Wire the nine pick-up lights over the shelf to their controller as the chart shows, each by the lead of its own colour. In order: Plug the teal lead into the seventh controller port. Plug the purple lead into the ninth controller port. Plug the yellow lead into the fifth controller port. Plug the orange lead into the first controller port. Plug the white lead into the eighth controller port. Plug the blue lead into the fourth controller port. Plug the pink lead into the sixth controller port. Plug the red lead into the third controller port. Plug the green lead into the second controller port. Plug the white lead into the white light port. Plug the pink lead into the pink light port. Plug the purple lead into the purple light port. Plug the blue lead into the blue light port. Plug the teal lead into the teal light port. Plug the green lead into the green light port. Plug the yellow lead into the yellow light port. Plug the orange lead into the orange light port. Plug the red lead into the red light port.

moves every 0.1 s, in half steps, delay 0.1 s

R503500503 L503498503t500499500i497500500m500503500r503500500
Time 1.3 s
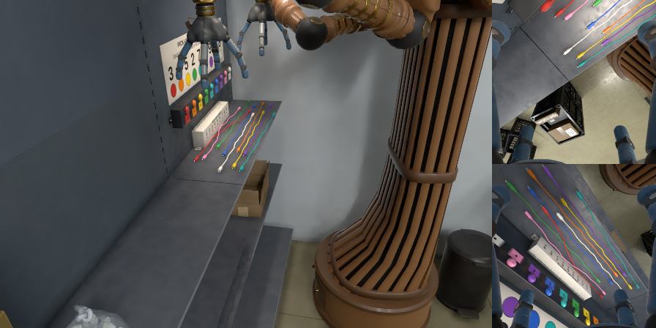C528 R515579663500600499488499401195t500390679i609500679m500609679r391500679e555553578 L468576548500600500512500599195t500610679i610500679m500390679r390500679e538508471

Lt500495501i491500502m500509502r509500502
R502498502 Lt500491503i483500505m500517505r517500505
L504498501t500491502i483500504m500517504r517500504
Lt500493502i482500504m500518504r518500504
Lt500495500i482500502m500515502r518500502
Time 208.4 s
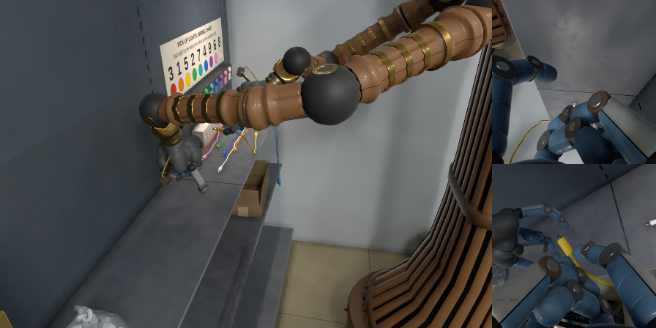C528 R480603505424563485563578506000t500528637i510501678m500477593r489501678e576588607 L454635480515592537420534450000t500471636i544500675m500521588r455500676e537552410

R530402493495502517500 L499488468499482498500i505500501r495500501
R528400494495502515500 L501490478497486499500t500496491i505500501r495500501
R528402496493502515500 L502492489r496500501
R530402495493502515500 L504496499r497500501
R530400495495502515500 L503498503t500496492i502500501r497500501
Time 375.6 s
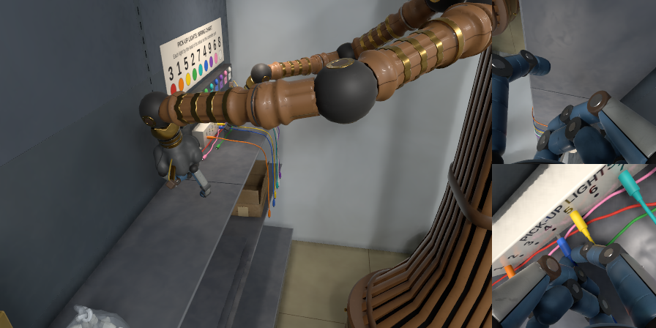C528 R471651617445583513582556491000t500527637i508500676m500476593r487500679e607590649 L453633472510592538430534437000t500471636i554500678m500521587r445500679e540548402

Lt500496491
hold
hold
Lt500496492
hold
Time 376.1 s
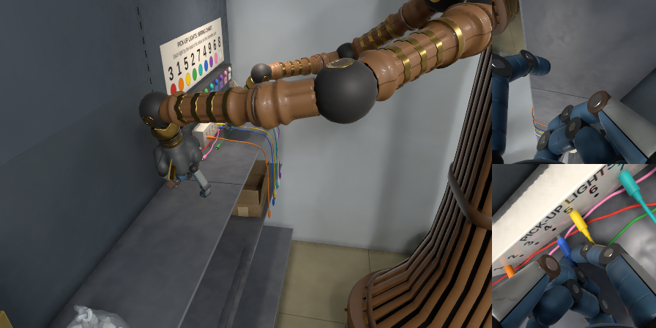C528 R471651617445583513582556491000t500527637i508500676m500476593r487500679e607590649 L453633472510592538430534437000t500471636i554500678m500521587r445500679e540548402

Lt500496491
hold
hold
Lt500496492
hold
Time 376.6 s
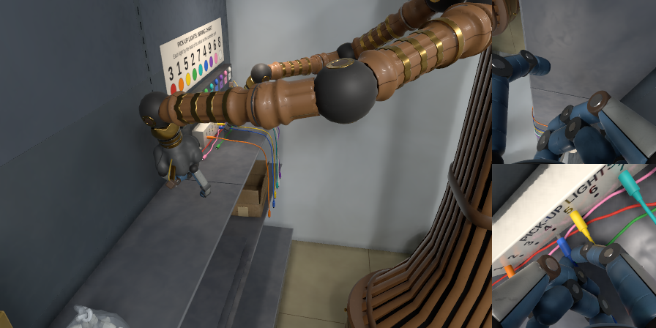C528 R471651617445583513582556491000t500527637i508500676m500476593r487500679e607590649 L453633472510592538430534437000t500471636i554500678m500521587r445500679e540548402

Lt500496491
hold
hold
Lt500496492
hold
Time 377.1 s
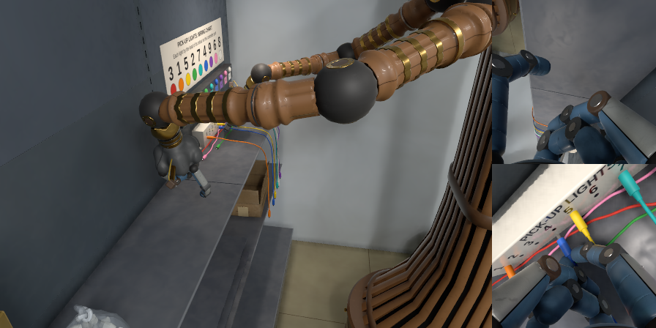C528 R471651617445583513582556491000t500527637i508500676m500476593r487500679e607590649 L453633472510592538430534437000t500471636i554500678m500521587r445500679e540548402

Lt500496491
hold
hold
R501498502 Lt500496492
hold
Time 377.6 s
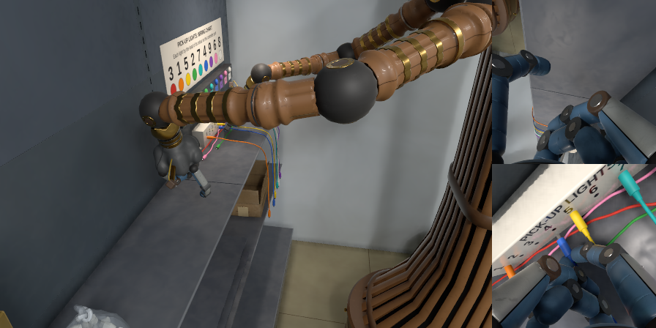C528 R471652617445583513582556491000t500527637i508500676m500476593r487500679e607590649 L453633472510592538430534437000t500471636i554500678m500521587r445500679e540548402

R499498503 Lt500496491
hold
R501498502
R501498502 Lt500496492
R499498503
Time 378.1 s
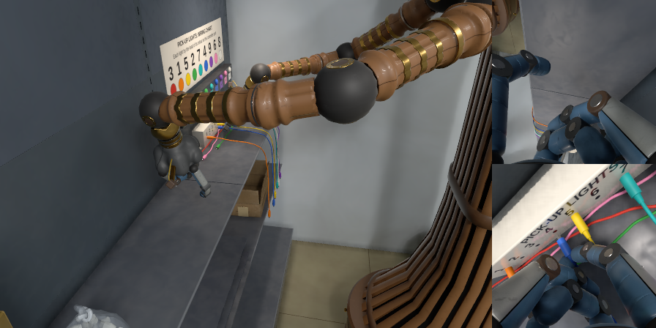C528 R470651617445583513582556491000t500527637i508500676m500476593r487500679e606590649 L453633472510592538430534437000t500471636i554500678m500521587r445500679e540548402

R498498501 Lt500496491
R498500501
R497500503
R497498503 Lt500496492
R497496503
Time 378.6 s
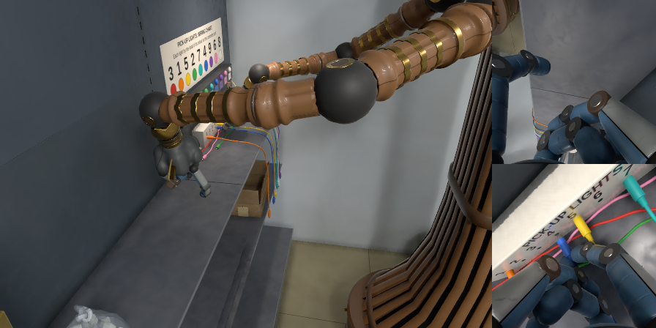C528 R469652618445583513582556491000t500527637i508501676m500476593r487500679e605590648 L453633472510592538430533437000t500471636i554500678m500521587r445500679e540548402

R495496504 Lt500496491
R493496505
hold
Lt500496492
hold
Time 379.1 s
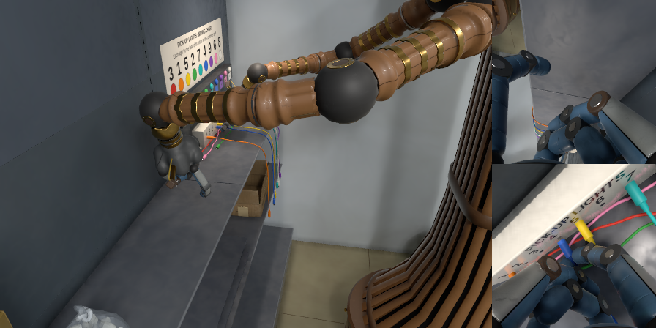C528 R468651618445583513582556490000t500527637i507502676m500476593r487503679e604589648 L453633472510592538430533437000t500471636i554500678m500521587r445500679e540548402

Lt500496491
hold
hold
Lt500496492
hold
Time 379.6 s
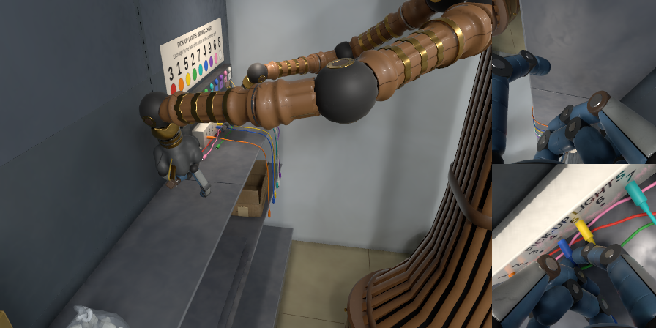C528 R468651618445583513582556490000t500527637i507503676m500476593r487503679e604589648 L453633472510592538430534437000t500471636i554500678m500521587r445500679e540548402

Lt500496491
hold
hold
Lt500496492
hold
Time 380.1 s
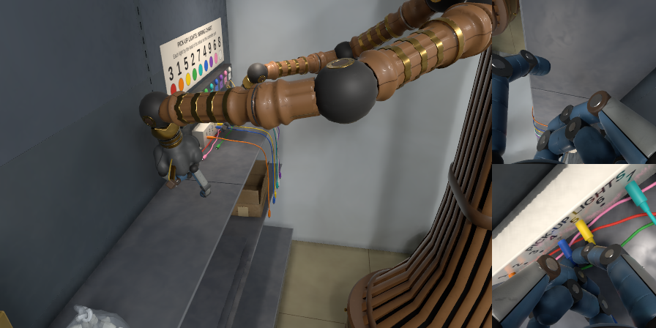C528 R468651618445583513582556490000t500527637i507503676m500476593r487503679e604589648 L453633472510592538430533437000t500471636i554500678m500521587r445500679e540548402

Lt500496491
hold
hold
Lt500496492
hold
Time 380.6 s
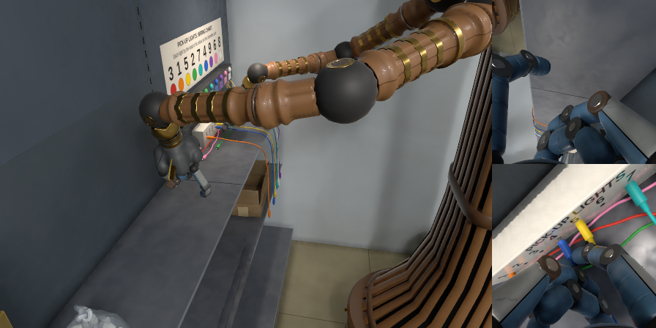C528 R468651618445583513582556490000t500527637i507503676m500476593r487503679e604589648 L453633472510592538430533437000t500471636i554500678m500521587r445500679e540548402

Lt500496491
hold
hold
Lt500496492
hold
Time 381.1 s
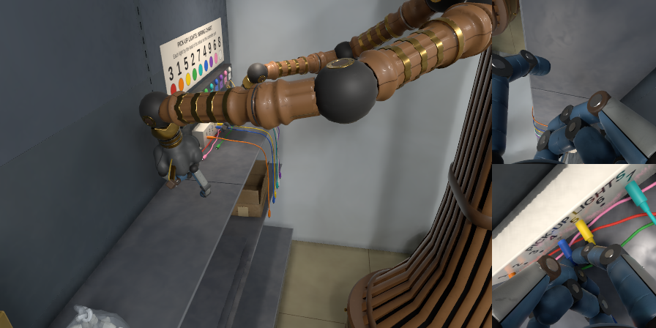C528 R468651618445583513582556490000t500527637i507503676m500476593r487503679e604589648 L453633472510592538430533437000t500471636i554500678m500521587r445500679e540548402

Lt500496491
hold
hold
Lt500496492
hold
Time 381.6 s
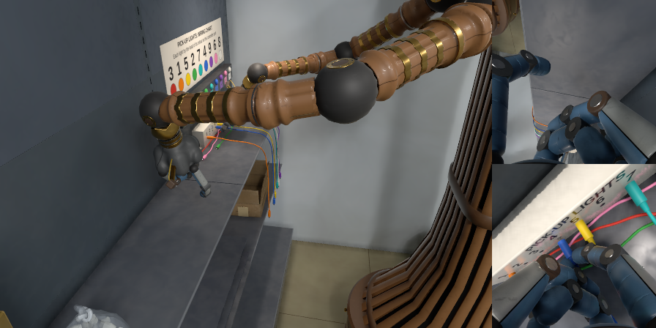C528 R468651618445583513582556490000t500527637i507503676m500476593r487503679e604589648 L453633472510592538430533437000t500471636i554500678m500521587r445500679e540548402

Lt500496491
R496498501
R492498503
R489498504 Lt500496492
R488498507
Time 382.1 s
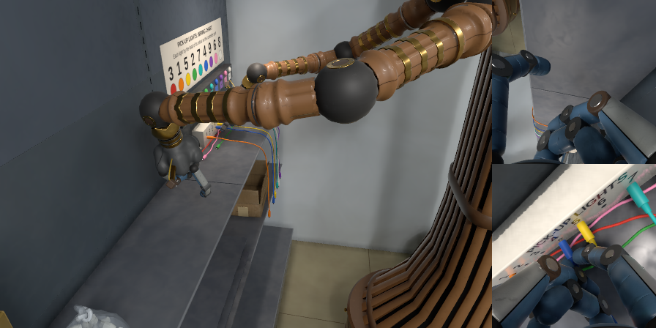C528 R467651618445583513582556490000t500527637i507504676m500476593r487504679e603588648 L453632472510592538430533437000t500471636i554500678m500521587r445500679e540548402

R486498507 Lt500496491
R484498504
R486498503
R491498505 Lt500496492
R498500505
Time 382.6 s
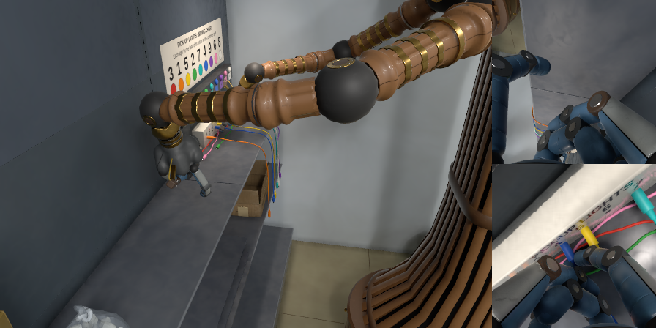C528 R465651619446583513583556490000t500527637i507507675m500476593r487507679e601587647 L453632472510592538430533437000t500471636i554500678m500521587r445500679e540548402

R505502502t500507487 Lt500496491
R511502500
R512502498t500507486i489495493
R512502498t500507485i490497494r514498493 Lt500496492
hold
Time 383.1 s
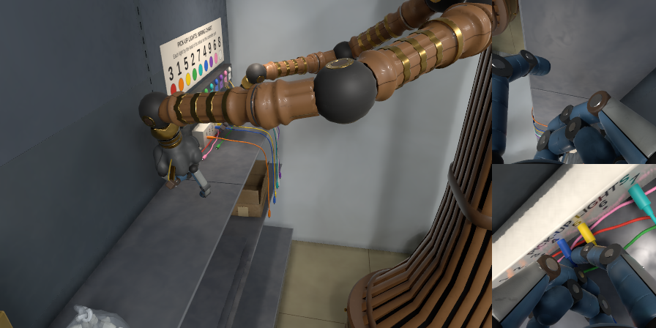C528 R467652618445583513582556490000t500527637i507501676m500476593r487501680e603588647 L452633472510592538430534437000t500471636i554500678m500521587r445500679e540548402

Lt500496491
hold
hold
Lt500496492
hold
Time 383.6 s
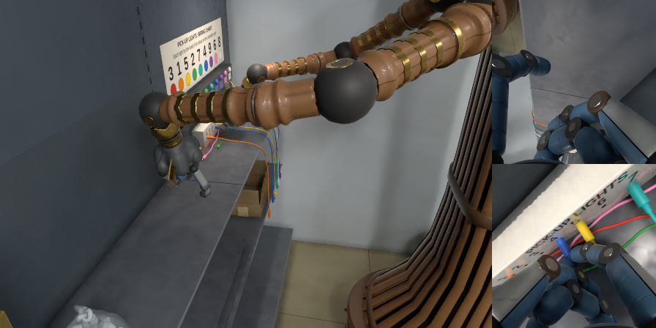C528 R467652618445582513582556490000t500528637i507499676m500476593r487500680e603589648 L453633472510592538430533437000t500471636i554500678m500521587r445500679e540548402

Lt500496491
hold
hold
Lt500496492
Rt500507487i500500499r504501497
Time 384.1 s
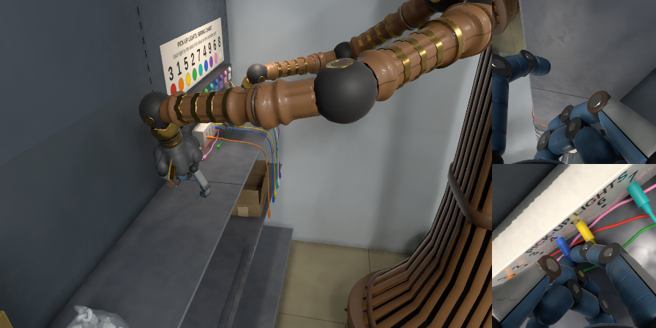C528 R467652618445582513582556490000t500528637i508499676m500476593r487500680e604589648 L453633472510592538430534437000t500471636i554500678m500521587r445500679e540548402

Ri507500501r493500501 Lt500496491
Rt500507486i507500501
Rt500507485i507500501r493500501
Ri507500500r497500500 Lt500496492
Rt500506488i507501500r501500500
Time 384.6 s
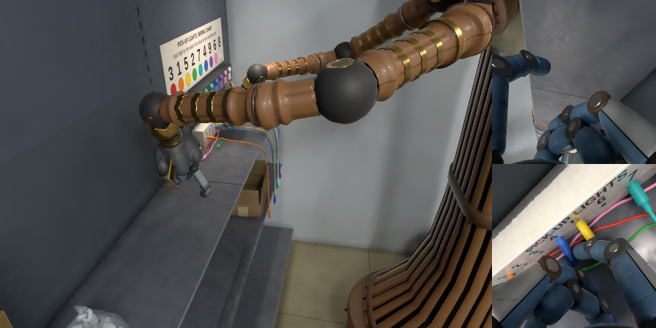C528 R467652618445583513582556491000t500527637i514499676m500476593r480500680e604589648 L453633472510592538430533437000t500471636i554500678m500521587r445500679e540548402

Ri507501500 Lt500496491
Ri510501503
Rt500507488i513501505
Rt500507487i511501505 Lt500496492
Ri506501504
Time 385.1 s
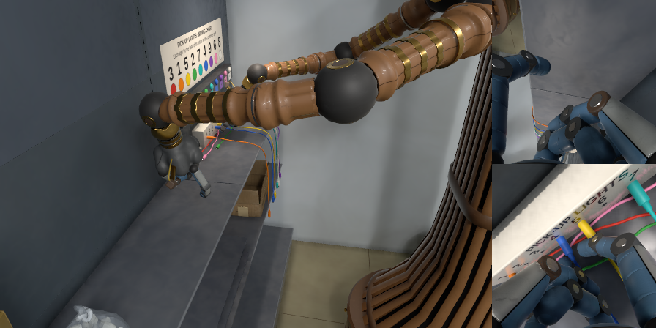C528 R467652618445582513582556491000t500528637i522499677m500476593r482500681e604589647 L453633472510592538430534437000t500471636i554500678m500521587r445500679e540548402

Ri501500502 Lt500496491
Rt500507485i496500501
Ri494500500
Ri495499500 Lt500496492
hold
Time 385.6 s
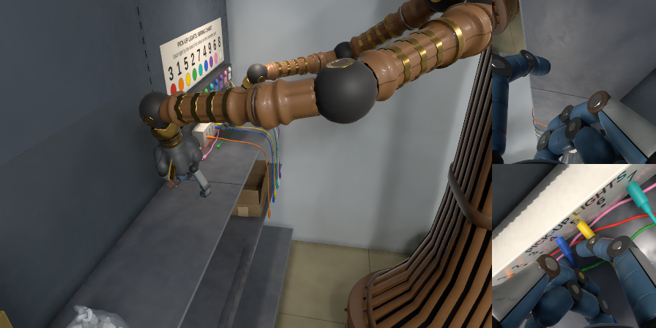C528 R467652618445583513582556490000t500528637i517499678m500476592r482500680e604589648 L453633472510592538430534437000t500471636i554500678m500521587r445500679e540548402

Ri501499500 Lt500496491
Ri503500500
Rt500507486i504501500
Ri504501501 Lt500496492
R508490499t500501498i501501500m500501502 Lt500499497m500500502
R517472494i501501500
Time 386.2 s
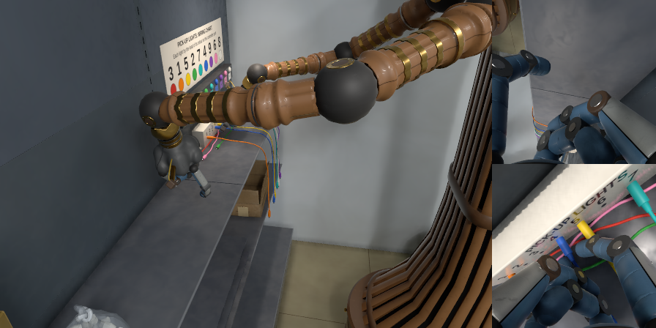C528 R467651618445583513582556491000t500528637i518499677m500476592r482500681e604589648 L453633472510592538430534437000t500471637i554500678m500521587r445500679e540548402

R521456482t500501498i501500500r499500500 Lt500499497m500500502
R517448460499498503500t500501498i501500500m500500502
R507456438497496503500i499500500 Lt500499498
R494474419497494503500m500500502r499500500
R483488408497492503500 Lt500499497
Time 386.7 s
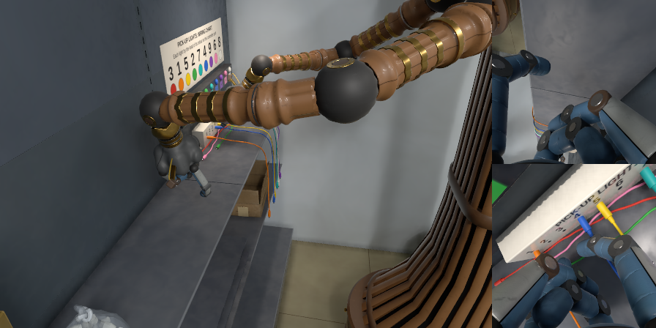C528 R470641607443581511581558491000t500526638i519499677m500477591r481500680e604588649 L453632472510592538430533437000t500472637i554500678m500521587r445500679e540548402

R480492405497492503500
R479492408497494503500r499500500 Lm500500502
R482490409498492505500
R479496414498492505500 Lt500499498
R469508420498494505500r499500500
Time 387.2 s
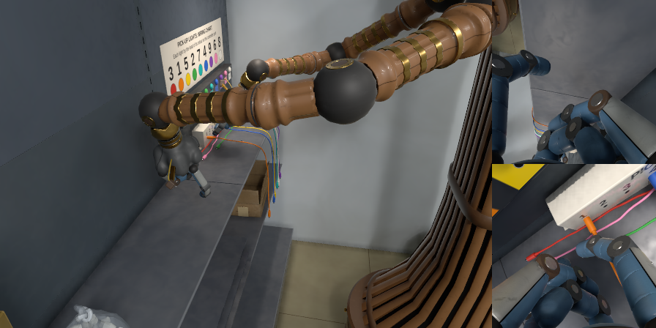C528 R463639580440580505580560496000t500526638i518499677m500477591r480500680e593587638 L453633472510592538430534437000t500472637i554500678m500522587r445500679e540548402

R457524429497496503500 Lt500499497
R446538445
R447548466m500500502r499500500
R465552481
R484546491 Lt500499498
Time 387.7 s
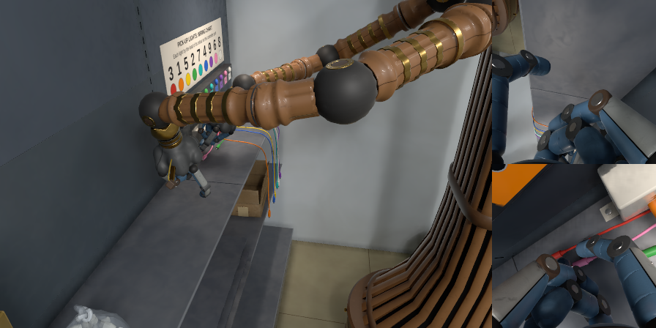C528 R449649564439579502579561497000t500526638i518499677m500477591r479500680e580586622 L452633472510592538430534437000t500473637i554500678m500522587r445500679e540548402

R498536501m500500502
R508522504 Lt500499497
R513508502
R519502499
R524500496m500500502
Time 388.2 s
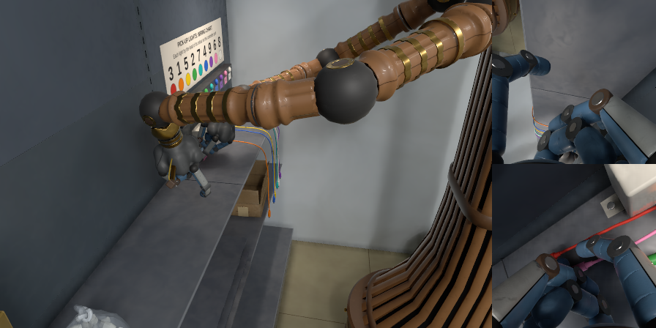C528 R449656563439579502579562497000t500526638i518499677m500477590r479499680e580588618 L453633472510592538430533437000t500473637i554500678m500522586r445500679e540548402

R528500494m500500502 Lt500499498
R528500496m500500502
R526500497 Lt500499497
R524500496
R516492498m500500502r500501500
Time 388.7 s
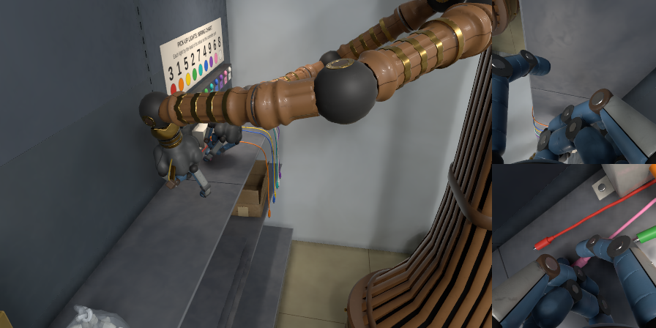C528 R455656561438579502579562497000t500526638i518499677m500477591r479498680e584592621 L453633472510592538430534437000t500473637i554500678m500522586r445500679e540548402

R508474504
R508454510 L505498513500498500500t500499498
R516440520501504502500 L507500538500492500500
R533438533499508504500m500500502 L510504562498486501500t500499497e484502525
R555448550499510504500m500500502 L512506585498482501500e481498530
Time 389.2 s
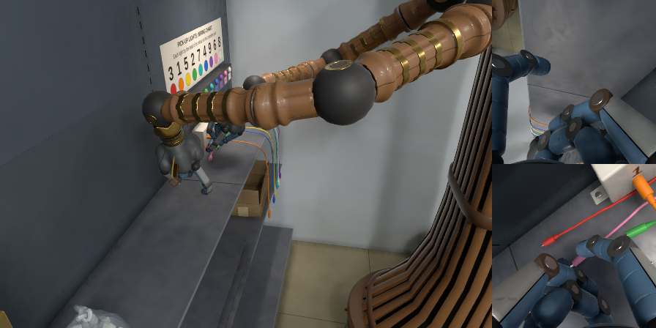C528 R460644565437578504577563495000t500526638i518499677m500477590r479499680e587591627 L453634479508592538434534433000t500473637i554500678m500522586r445500679e539548403

R568460564501512504500m500500502 L513504600498480501500e480502537
R573468567502514506500 L514508603498478501500e477504542
R573470565502514506500 L513508606498478501500t500499498e477502547
R575472564501514504500 L513508604498476501500e476504551
R575472564502514506500 L513508604501476502500t500499497e472500557
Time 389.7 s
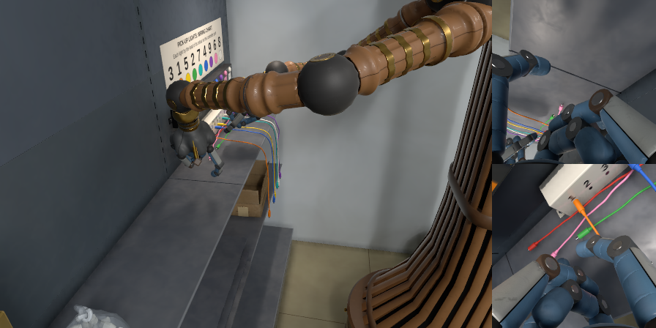C528 R480634583434574513573567486000t500526638i518499677m500477591r479499680e605597641 L456636507500593537450532420000t500473637i554500678m500522587r445500679e534548414

R575472564502514506500 L513508606501478502500e472500563
R575472566501516504500 L515508605498478501500e472502570
R574470569501516504500 L513508606498476501500e476502573
R570472564501514504500 L513508606499476503500t500499498e474498580
R566474557501512504500m500500502 L513510604499478503500e479500582
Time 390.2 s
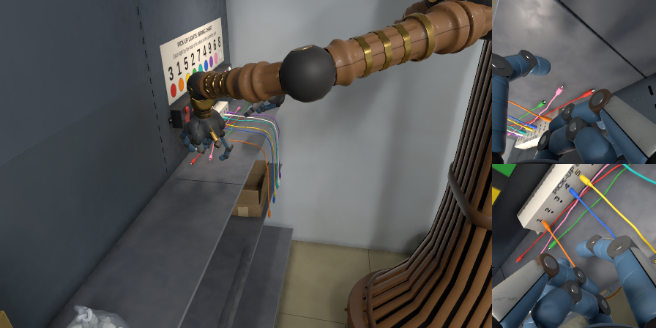C528 R499627599432570521567571479000t500526638i518499677m500477590r479499680e622601649 L459639534492593535467531411000t500473637i554500678m500522587r445500679e529547427

R556480548501512504500 L510518597501480502500t500499497e482512585
R541486536501510504500 L509532582500486500500e488520583
R525490521m500500502 L506540562500492500500
R511494507 L499536539
R504498501502502499500 L499526520t500499498
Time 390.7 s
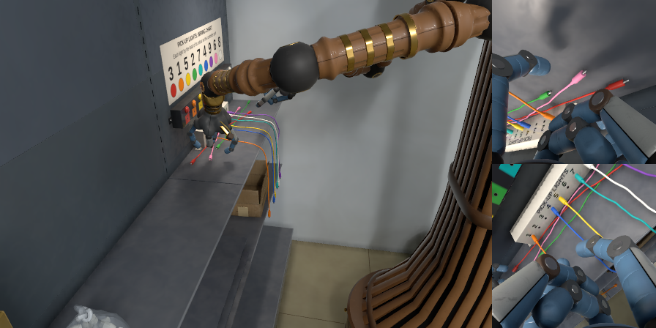C528 R510623609432568526563573474000t500526638i518499677m500477590r479499680e636603654 L461647557488594533480530407000t500474637i554500678m500522587r445500679e525549448

L502512506501500502500
Rm500500502 Lt500499497
R503496497m500500502
Rm500500502
hold
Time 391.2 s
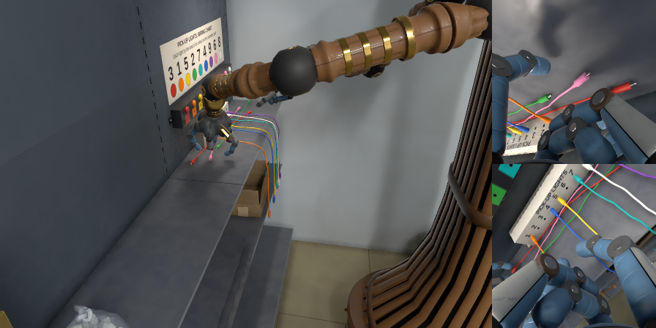C528 R510623609432568527563573474000t500526638i518499677m500477590r479499680e636603654 L461650559487593533480530407000t500474637i554500678m500522587r445500679e525552452

Lt500499498
R501500497 L501498496
L501498496
Lt500499497
R501498497
hold
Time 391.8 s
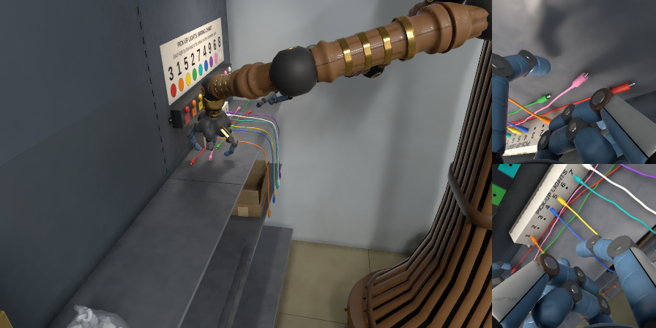C528 R510623609432568527563573474000t500526638i518499677m500477590r479499680e635603654 L460650558487593533480530407000t500474637i554500678m500522587r445500679e525552452

Lt500499498i499500500r501500500
Rm500500502
hold
Li498500500r502500500
Rm500500502
Li498500499r502500499
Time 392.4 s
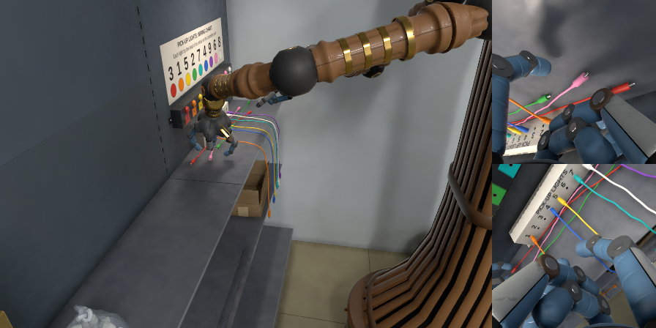C528 R510623609432568527563573474000t500526638i518499677m500477590r479499680e635603653 L460650558487593533480530407000t500474637i552500678m500522587r447500679e525552452

Li498500499r502500499
Li498500499r502500499
Li498500500r502500500
Rm500500502 Li498500499r502500499
Rm500500502 Li498500499r502500499
Li498500499r502500499
Li498500499r502500499
Lt500496493i495500498m500500504r505500498
L499500498500498500500t500496492i495500498r505500498
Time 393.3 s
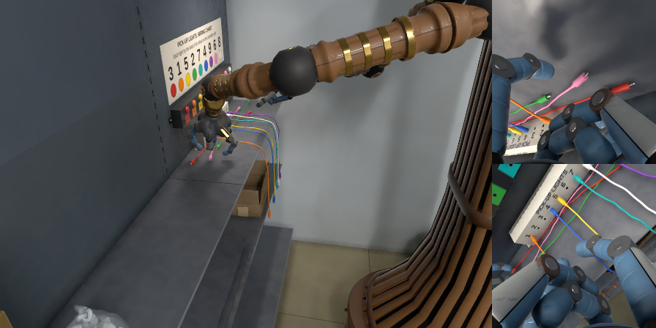C528 R510623609432568527563573474000t500526638i518499677m500477590r479499680e635603653 L460650558487593533480530407000t500473636i546500676m500522587r453500676e525552452

L497502499500496500500t500496491i495500498r505500498
L498504501500494500500t500496492i495500498m500500504r505500498
L500506500501494502500i495500498r505500498
L500510500501496502500t500496493i495500498m500500504r505500498
Rm500500502 L499510498500496500500i495500498r505500498
